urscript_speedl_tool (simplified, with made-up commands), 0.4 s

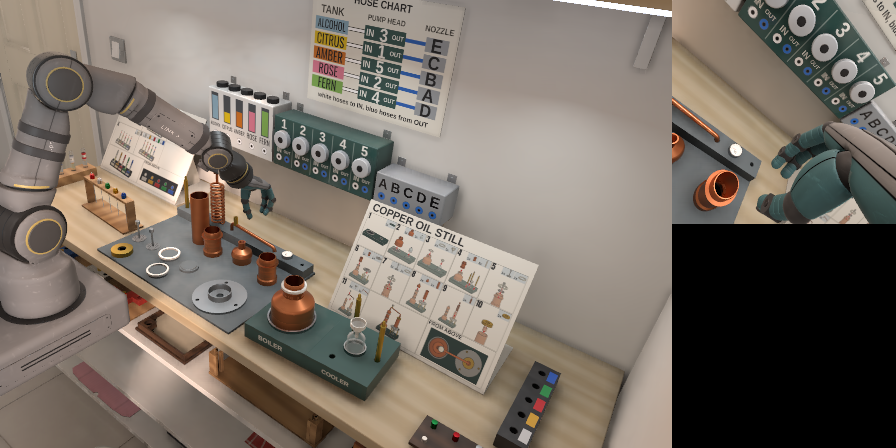R -138 599 1088, 3 100 1, 74 -3 67, 27, tips 13 20 105, 20 59 106, 5 59 105. Base. Camera 1590, 4 49 87, 100 -9 0

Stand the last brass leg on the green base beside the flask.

speedl(in_tool([0.291, 0.017, -0.020, 0.02, 0.00, -0.47]), a=5)
rq_move(169)
set_thumb([0.000, 0.000, 0.000])
set_index([0.000, 0.000, 0.000])
set_middle([0.000, 0.000, 0.000])
set_base([0.000, 0.000, 0.000])
